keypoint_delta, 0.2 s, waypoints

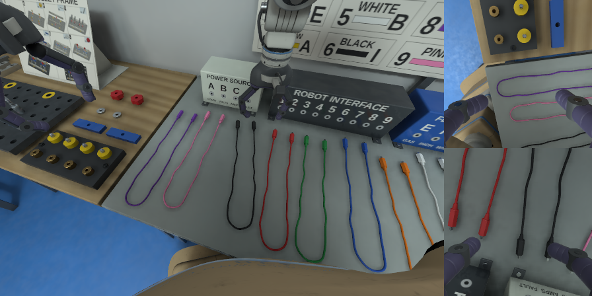R 111 323 356, 0 100 -2, -100 1 3, 71, tips 0 -49 146, 0 39 141. L -275 197 227, 0 100 0, 40 0 92, 72, tips 0 49 146, 0 -39 141. Base. Camera 415, 0 80 60, 100 0 0

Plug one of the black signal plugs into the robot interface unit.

R496534528481500500517500506t500508495i500488489 L491507494469501489533500510t500492496i500512489 B500500500
